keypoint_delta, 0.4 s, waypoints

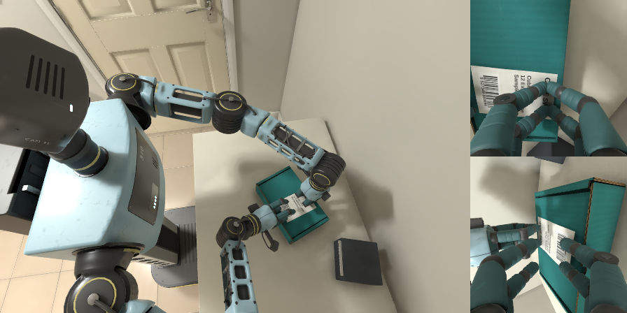R 119 746 202, 75 52 41, -45 86 -24, 28, tips 18 -22 131, 19 22 131, -19 23 131, -19 -22 131. L 208 769 254, 0 100 1, 86 0 51, 0, tips 19 3 130, 19 -7 131, -19 -6 130, -19 5 130. Base. Camera 1659, -5 88 48, 100 6 0

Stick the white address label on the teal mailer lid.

R498500499502496499498504497t500499501m500500500r500498500 L500500500505501502497501498t500493495i500515492m500513492r500488494 B500500500
